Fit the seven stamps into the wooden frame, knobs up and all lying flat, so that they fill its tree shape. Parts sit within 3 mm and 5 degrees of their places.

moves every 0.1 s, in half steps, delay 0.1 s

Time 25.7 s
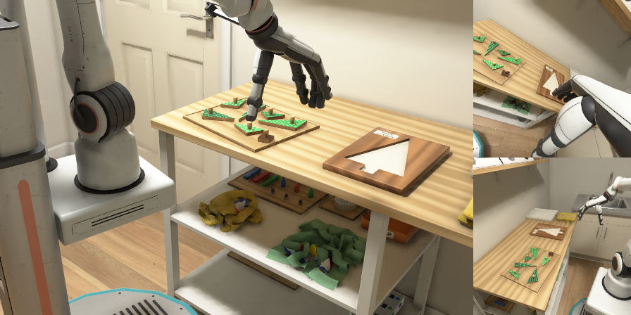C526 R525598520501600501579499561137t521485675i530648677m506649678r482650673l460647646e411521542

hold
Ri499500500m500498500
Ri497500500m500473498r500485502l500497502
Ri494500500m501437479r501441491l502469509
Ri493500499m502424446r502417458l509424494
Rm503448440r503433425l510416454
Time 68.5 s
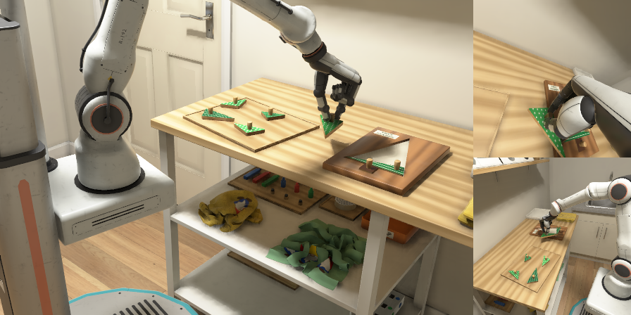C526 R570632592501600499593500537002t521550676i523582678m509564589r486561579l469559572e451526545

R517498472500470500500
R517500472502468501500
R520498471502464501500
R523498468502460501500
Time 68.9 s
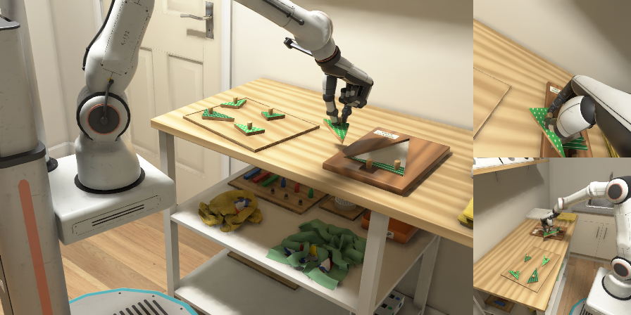C526 R574632586501600499581500559002t521550676i523582678m509564589r486561579l469559572e457527543

R527498463502454501500
R531500459502448501500
R533500455502442501500
R536500452501438503500
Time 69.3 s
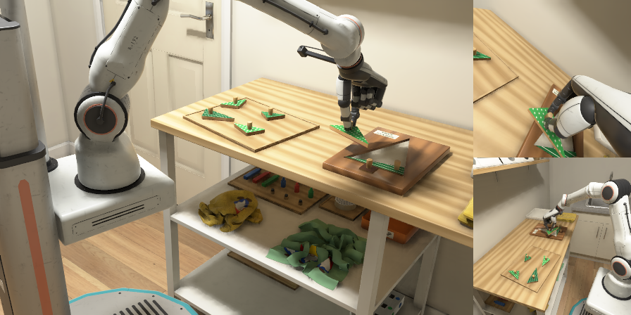C526 R581632578502600499552499585002t521550676i523582678m509564589r486561579l469559572e469534540

R537500450501434503500
R533508455501442503500
R525516465501456503500
R516528476501470503500
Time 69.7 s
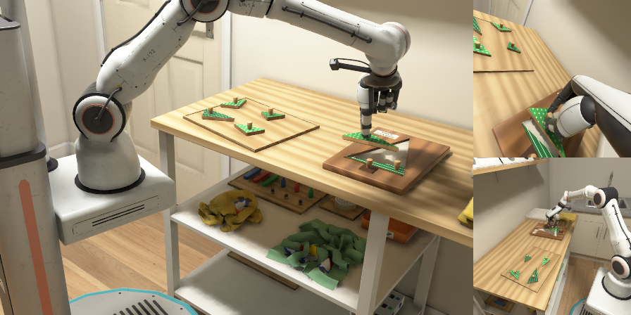C526 R588633569503600501512499599002t521550676i523582678m509564589r486561579l469559572e487547536

R508536486501484503500
R500534494499492502500
R498524499t502510498
R497510501
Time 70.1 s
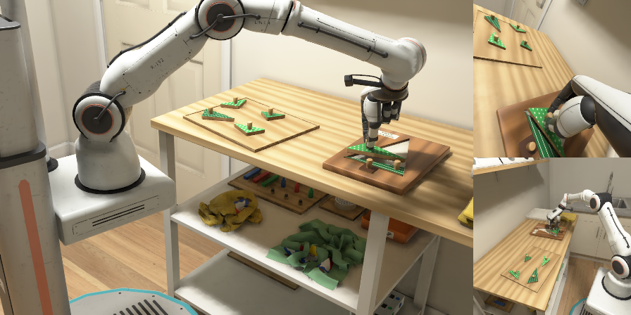C526 R590640567502600502504498600002t521550676i523582678m509564589r486561579l469559572e492553535

hold
hold
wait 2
R496498500
R495498502
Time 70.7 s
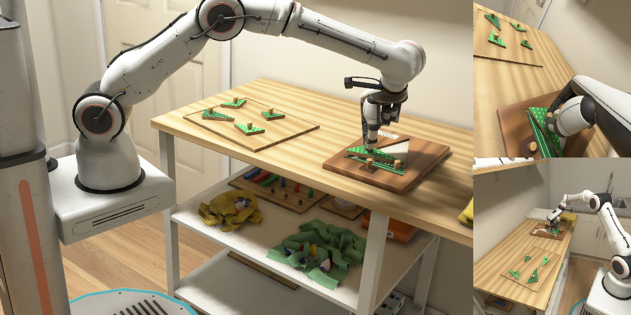C526 R590641567502600501504498600002t522551677i523582678m509564589r486561579l469559572e492553535

hold
hold
hold
R498498499501496498500
R499498502501492498500
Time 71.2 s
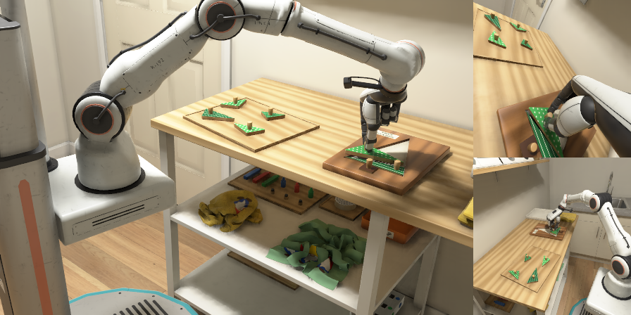C526 R589641567502600501504498600002t522551677i523582678m509564589r486561579l469559572e492553535

R499500502501494498500
hold
R498502499
R498506499
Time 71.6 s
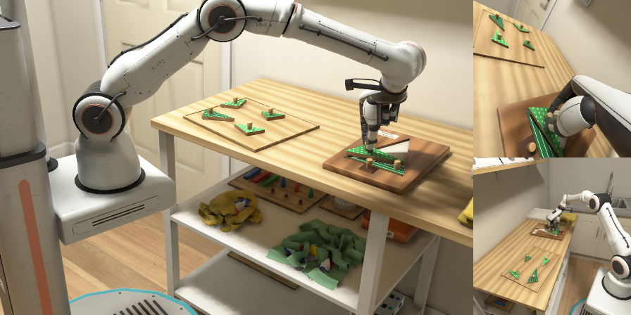C526 R590641568503600502501498600002t522551677i523582678m509564589r486561579l469559572e492554535

R498510499
R498510499
R498510499
R496506500
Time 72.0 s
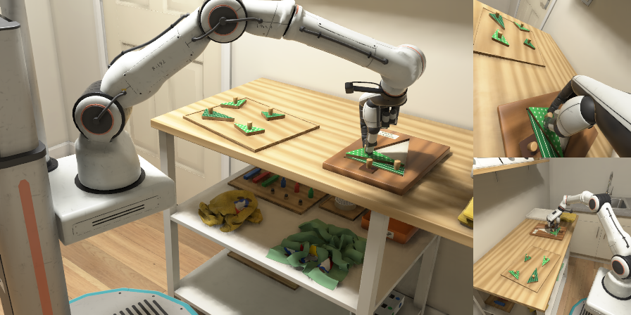C526 R590644568503600502501498600002t522551677i523582678m509564589r486561579l469559572e493554535

R496502500
R494500500
R494500500
R494500500
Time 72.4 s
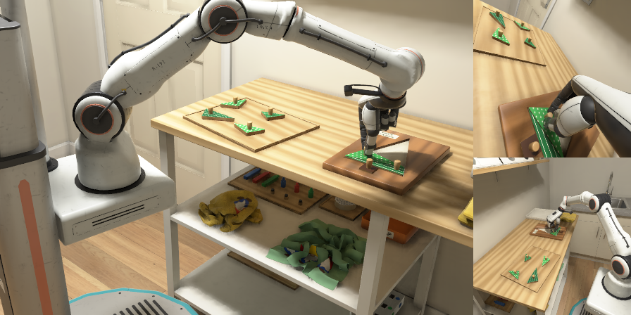C526 R589645568503600502501498600002t522551677i523582678m509564589r486561579l469559572e493554535

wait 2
Rt500507498i501492498
Rt500502499i500497499
Rt500499500i500501500
Rt500499500i500501500
Rt500498500i500502500
Rt501498500i500502500
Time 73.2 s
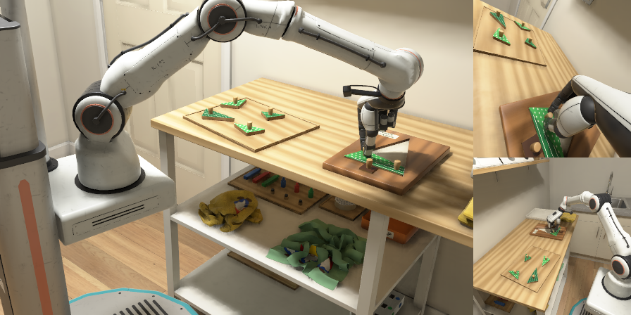C526 R589645568503600502501498600005t522548677i523584678m509564589r486561579l469559572e493554535

Rt500495500i499505500m500499502r500499502l500499502
Rt500496500m500501505r500500505
Rm500500507r500497508l501497507
Rm500496508r500499504l501499504
Rm499498509r500496506l501498507
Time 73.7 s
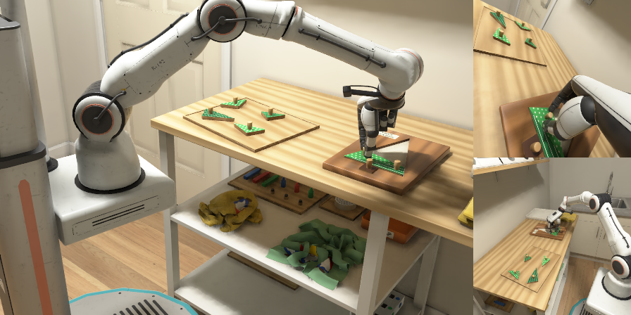C526 R589645567503600502501498600012t522544677i522589678m509564594r486560585l469557576e493554535

R496488499m499499507r500497505l501499506
R496478500498502499500m500501505
R491464507498506499500r500500503
R485458518500508500500r500501502l500500501
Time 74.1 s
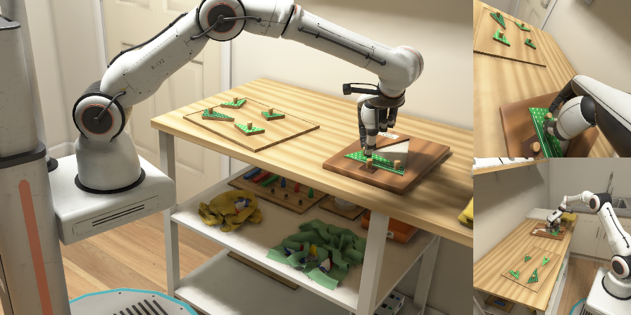C526 R589643567503600502501498600010t522544677i522589678m509561604r486556591l470556584e492553535

R470458533500518500500
R452466550500528500500m499500501
R436476571500538500500
R421488587500546500500
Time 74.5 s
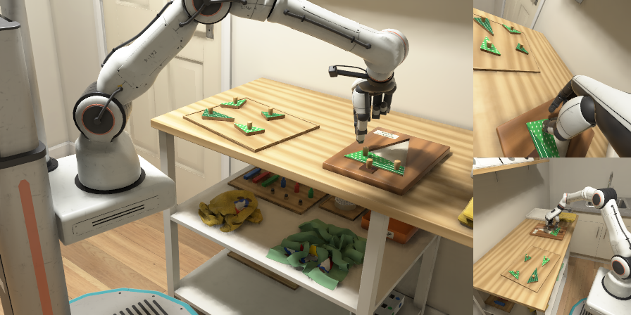C526 R583636574503600501515499599011t522544677i522589678m509562605r486557593l470556585e482543538

R414496593501552498500
R413496595501554498500
R421496587501548498500
R429496577501542498500
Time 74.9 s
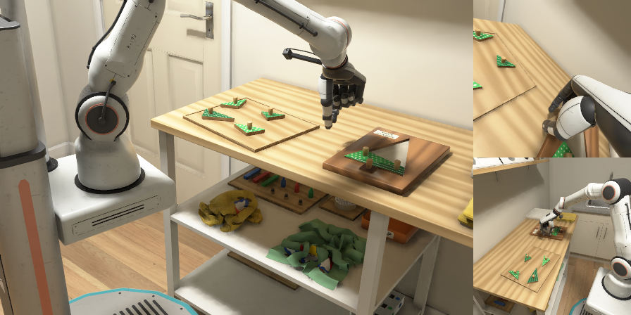C526 R564634596502600500554499584011t522544677i522589678m509562605r486557593l470556585e456527544

R440496567501534498500
R450496558501530498500
R457498550500526500500
R459496544502522501500
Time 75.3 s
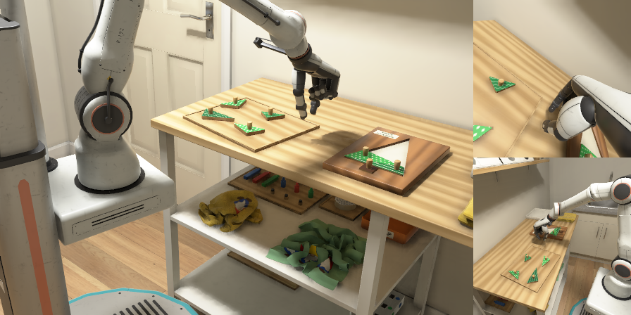C526 R553635608502600499572499569011t522544677i522589678m509562605r486557593l470556585e447524546

R462496541502522501500
R463498539500522500500
R464498542500520500500
R465498540502520501500
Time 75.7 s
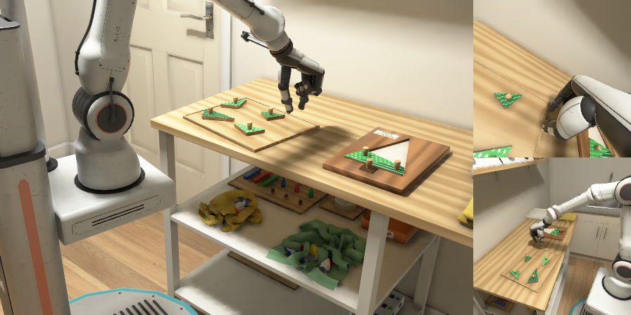C526 R545634618501600499583500555011t522544677i522589678m509562605r486557593l470556585e441523547

R462498541502522501500
R457498545500524500500
R454498551500528500500
R445498562502536501500
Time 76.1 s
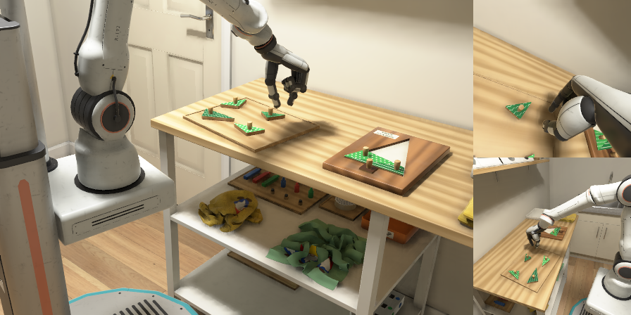C526 R535634628501600499592499538011t522544677i522589678m509562605r486557593l470556585e438523550

R437500572501540503500
R427500581499546502500
R419500591500552500500
R415500596500552500500
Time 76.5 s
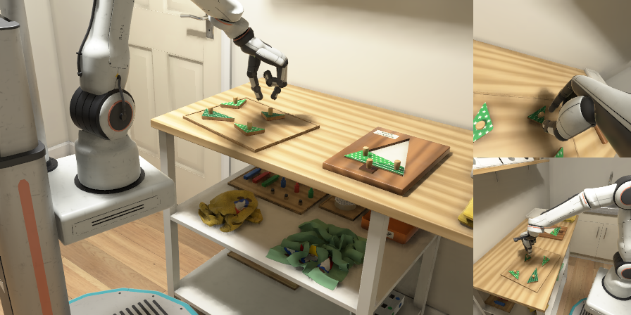C526 R521634645501600500600499506011t522544677i522589678m509562605r486557593l470556585e438526561

R419502593499550502500
R431506578499544504500
R443514564500536504500
R462518541501524503500
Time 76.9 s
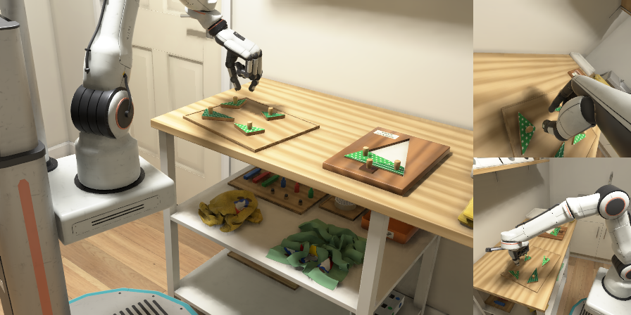C526 R505635663501600500596499471011t522544677i522589678m509562605r486557593l470556585e438534580

R476518523501514503500
R488510508
hold
hold
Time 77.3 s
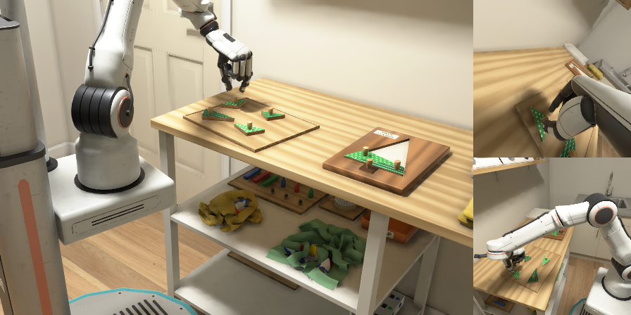C526 R501638669501600500593499462011t522544677i522589678m509562605r486557593l470556585e438537584

hold
hold
R501498496
R502498494
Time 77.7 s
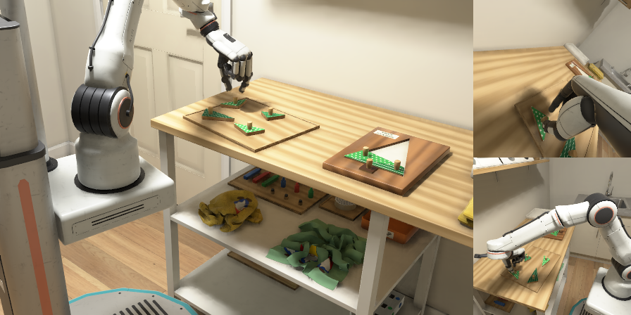C526 R501638668500600500593500463011t522544677i522589678m509562605r486557593l470556585e438536584

R502498494
hold
hold
R498508495
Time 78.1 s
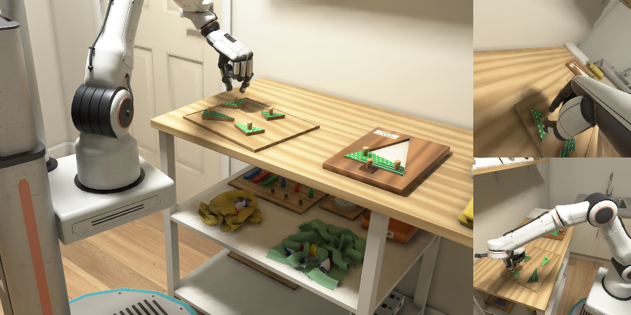C526 R501638668500600500593500463011t522544677i522589678m509562605r486557593l470556585e438536584

R498520493
R498530493
R500532496
R500526496
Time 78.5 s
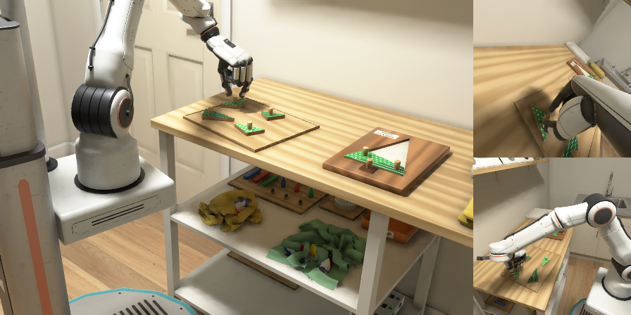C526 R501644667500600500593500463011t522544677i522589678m509562605r486557593l470556585e439537585

R500518496
hold
R501500498500500500500
hold
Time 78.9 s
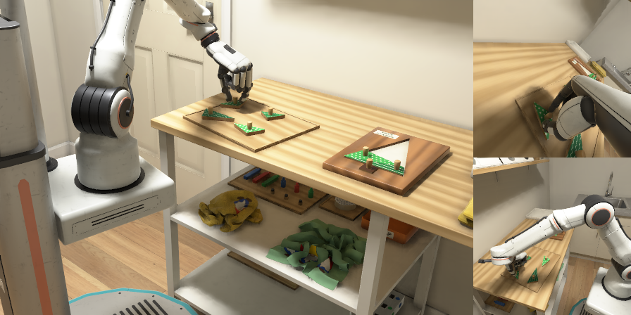C526 R501646667500600500593500463011t522544677i522589678m509562605r486557593l470556585e439538586

hold
Rt500503500i500496500
Rt500506500i501494500
Ri501494500
Rt500505500i501494500
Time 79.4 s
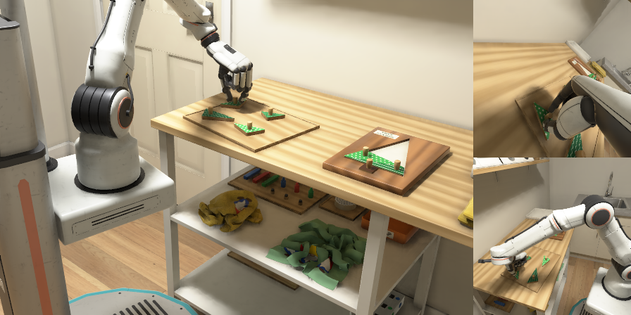C526 R501647667500600500593500463006t522547677i522586679m508562605r486557593l470556585e439538586

R499498497t499502500i500494500
Rt500503499i500496499m500500499
Rt501507498i501493497m501500496r500501497l501500497
Rt501511496i501491496m501500495r500500496l501501496
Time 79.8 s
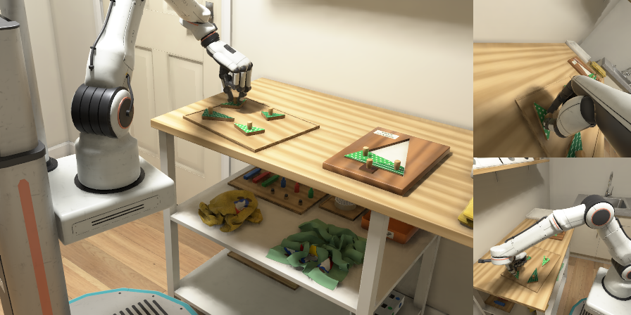C526 R501646667500600500593500463002t521549677i523582679m508562605r486557593l470556585e439538586

Rt501510497m500500495r500500496
R501494498t501511497i502490497m500500495r500500496l501501496
R501488498m500500496r500500496
R499474497m500500496r500501496l500501497
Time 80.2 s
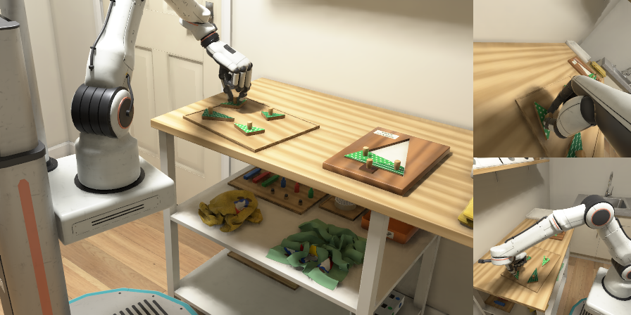C526 R501646667500600500593500463000t522550676i523582678m509562599r486557588l470557580e439538586

R499464497i501489497m500500496r500501496l500501497
R499454497
R501450498m500500496r499501496l500501497
R501456498
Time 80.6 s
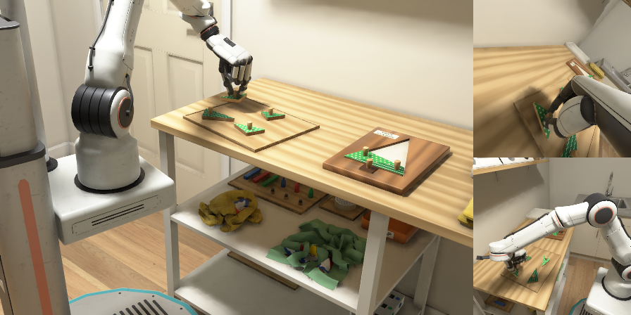C526 R501640667500600500593500463000t522550677i523582679m509562594r487558584l470558576e438536584

R501470498m500501496r499501497l500501497
R501486498r500502498
hold
R500498496
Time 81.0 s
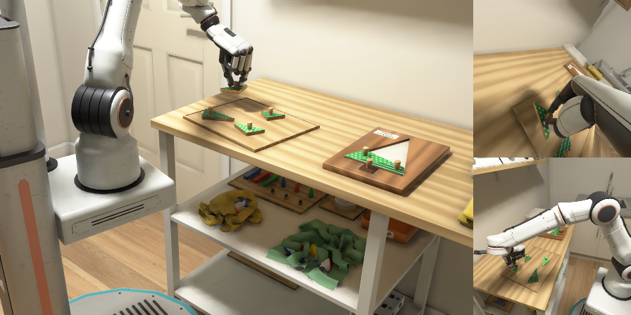C526 R501633667500600500593500463001t522550677i522582679m509563590r486559580l469559573e438535582

hold
R501496496
R507494492
R519492484
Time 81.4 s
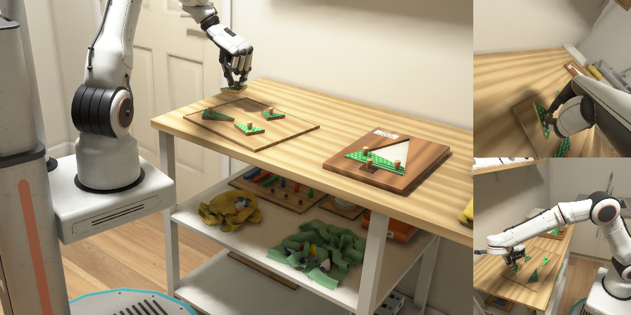C526 R501633667500600500593500463001t522550677i522582679m509564589r486560579l469559572e438535582

R538492470
R555496457
R576498444500498500500
R592496435
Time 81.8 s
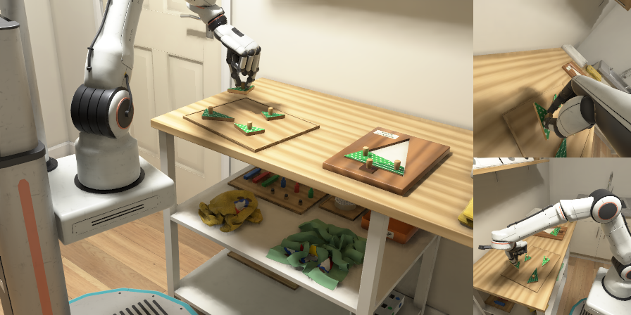C526 R511632660500600500593500463001t522550677i522582679m509564589r486560579l469559572e441533577

R599496429501498498500
R600498425
R603498424
R602498426501498498500
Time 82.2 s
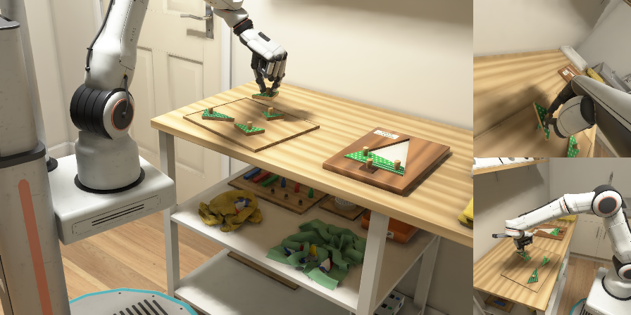C526 R530632647499600500593501464001t522550677i522582679m509564589r486560579l469559572e446531572

R603498424
R602498426
R602498426500498496500
R602498426t500510497m500501499r499501500
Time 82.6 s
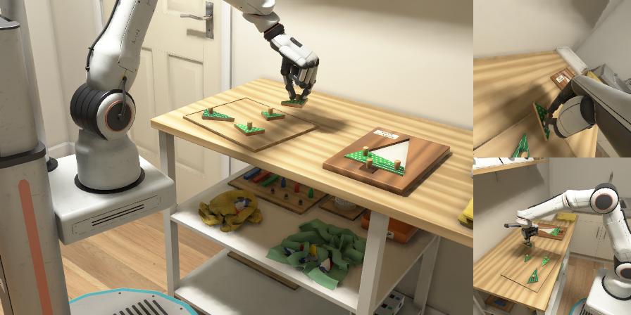C526 R555632629499600500594501466001t522550677i522582679m509564589r486560579l469559572e455532566

R602496426
R604498427
R605498425500498496500
R602498426
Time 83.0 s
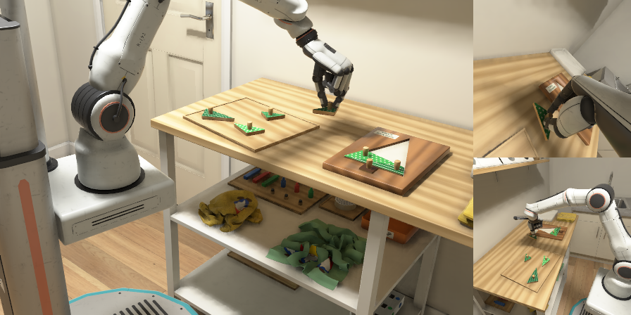C526 R577632614499600500594501467002t521550677i522582679m509565589r485561580l469559572e465536563

R602496426
R603498429
R601498430501498496500
R595498432
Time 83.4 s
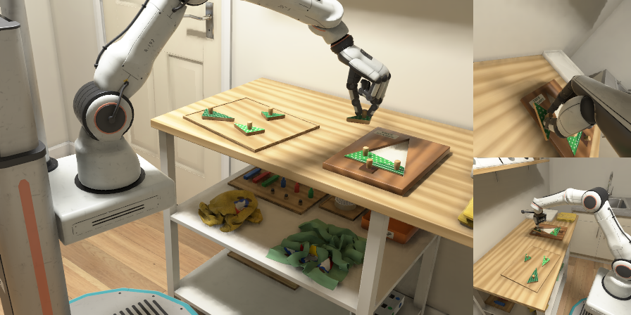C526 R599632598500600500595500468002t521550677i522582679m509565589r485561580l469559572e477543560

R580504443
R562514458500500496500
R541526473
R521532485
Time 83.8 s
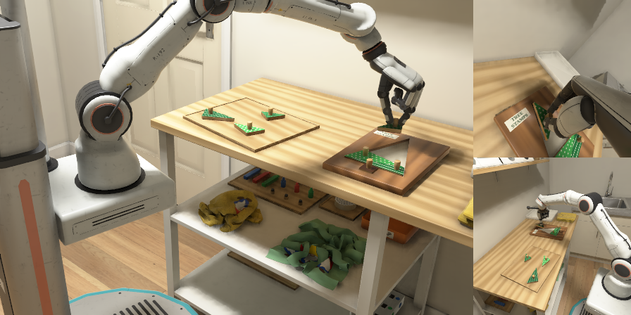C526 R615634587500600500595500469002t521550677i522582679m509565589r485561580l469559572e486551558

R509532495
R500522500
R497510501
hold
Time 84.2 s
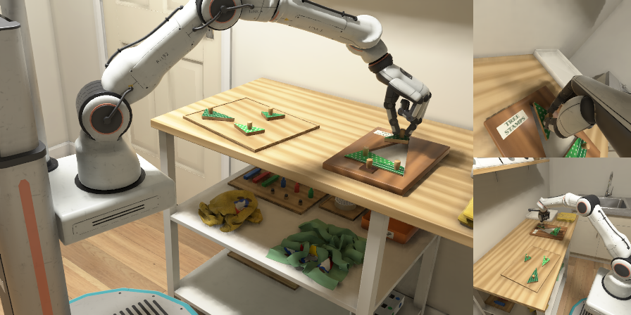C526 R617641585501600500595499469002t521550677i522582679m509565589r485561580l469559572e488553558

hold
hold
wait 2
R497498503
hold
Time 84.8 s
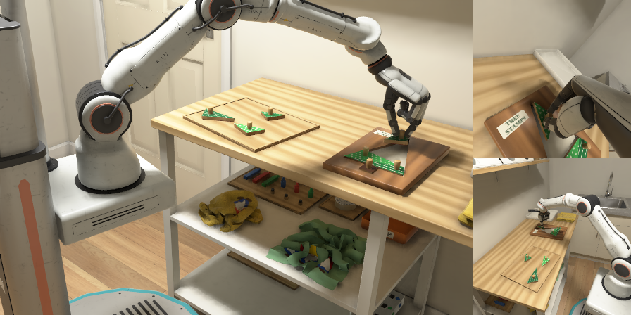C526 R617641585502600500595498469002t521550677i522582679m509565589r485561580l469559572e488553558

hold
hold
R496498494502500501500
R495500490504502500500
hold
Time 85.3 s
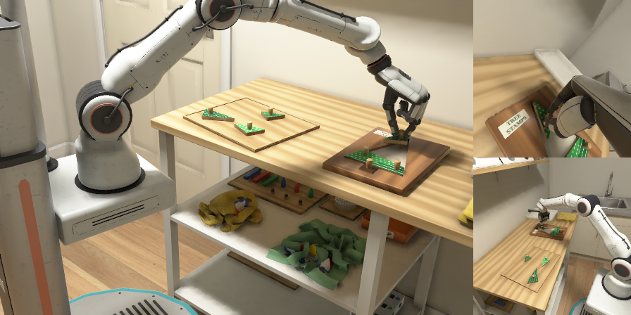C526 R617641586502600501595499469002t521550677i522582679m509565589r485561580l469559572e487552558

R499500497
R498504499
R498510499
R498512499
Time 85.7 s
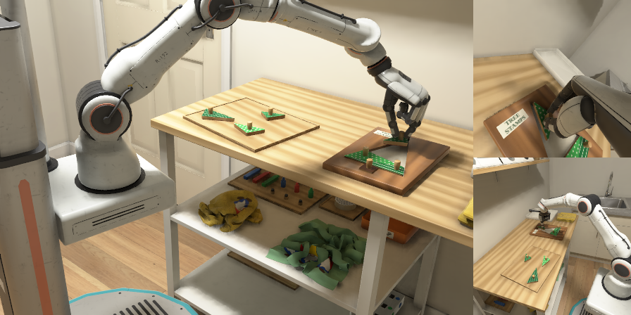C526 R617642585502600502595499468002t521550677i522582679m509565589r485561580l469559572e487552558

R498512499
R498508499
R498506499
R501502503
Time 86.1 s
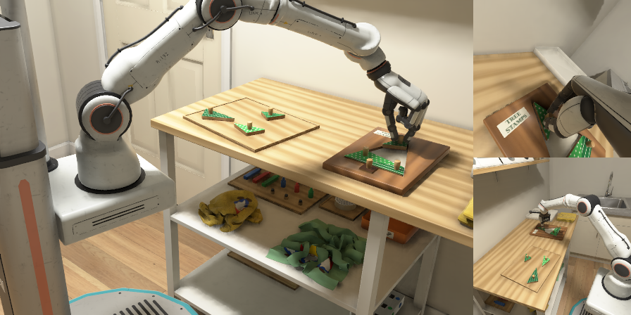C526 R617645585502600502595499468002t521550677i522582679m509565589r485561580l469559572e488553558

R502502505
R503500508
R503500508
hold
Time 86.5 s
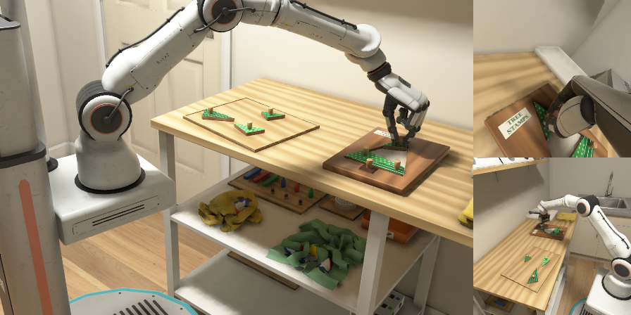C526 R618645586502600502595499468002t521550677i522582679m509565589r485561580l469559572e489554559

R499500502
hold
hold
Rt500507498i501492497
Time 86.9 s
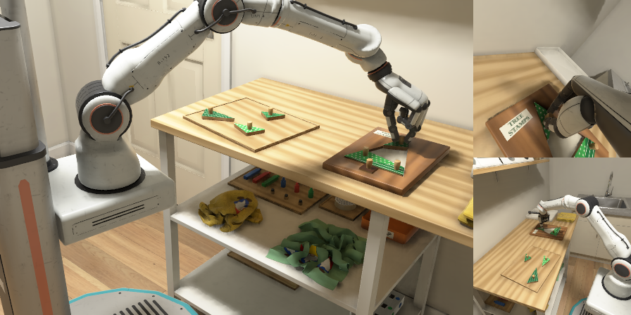C526 R618646586502600502595499468003t521549677i522582679m509565589r485561580l469559572e489555559

Rt500502499i500497499
Rt500499500i500501500
Rt500499500i500501500
Rt500498500i500502500
R498498499t500498500i499502500
Rt500495500i499507500m500499502r500499502l500499502
Rt500497500i499506500m500496506r501496505
Ri500503500m500496508r500497509l501497507
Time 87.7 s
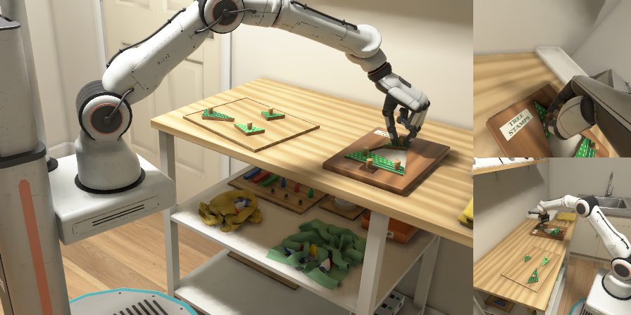C526 R618646586502600502595499468010t521545677i522587679m509564590r486560581l469559573e489555559

Rm499499509r500500506l501499504
R498496499r500500504l502497505
R498488499m500500505r500500503l501498504
R497476501500502500500m500500503r500499504
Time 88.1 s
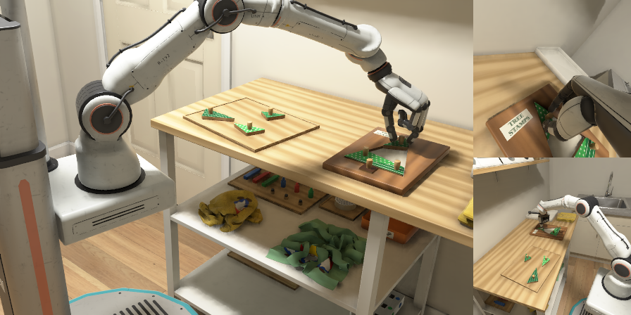C526 R618645586502600502595499468010t521544677i522589679m509561600r486557589l470555580e489554559

R491464505500504500500m500500503l500500502
R480456512500508500500m500501503r500500503l500501502
R461456523500518500500m500501503
R441466535499526502500l500501502
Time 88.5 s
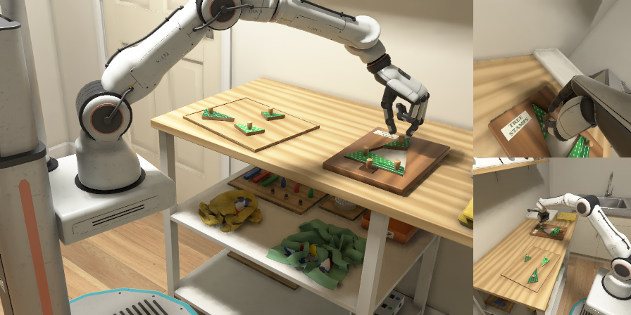C526 R617639588502600502594499465010t521544677i522589679m509561603r486557593l470555583e487552559

R418480550497536501500
R401492560497544501500
R392498567497550503500l501500500
R389498570499552504500
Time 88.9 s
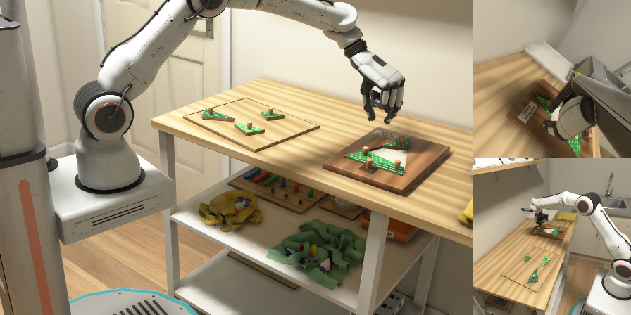C526 R598634599503600502579499438010t521544677i522589679m509562605r486557594l469556585e477546568

R387500570499552504500
R387500570498552506500
R387502570498552506500
R387502570498552506500
